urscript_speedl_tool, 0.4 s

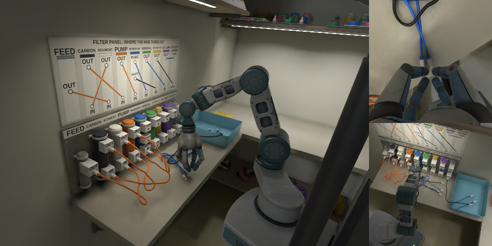R 74 556 801, 13 97 -20, 89 -21 -41, 18, tips 0 -18 157, 18 0 157, 0 18 157, -18 0 157. Base. Camera 1472, 3 40 92, 100 -8 0

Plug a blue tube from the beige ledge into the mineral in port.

speedl(in_tool([0.019, -0.018, 0.039, -0.31, -0.20, 0.06]), a=5)
rq_move(221)
set_thumb([0.000, -0.005, 0.001])
set_index([0.007, 0.000, 0.000])
set_middle([0.000, 0.006, 0.001])
set_ring([-0.006, 0.000, 0.001])
set_base([0.000, 0.000, 0.000])
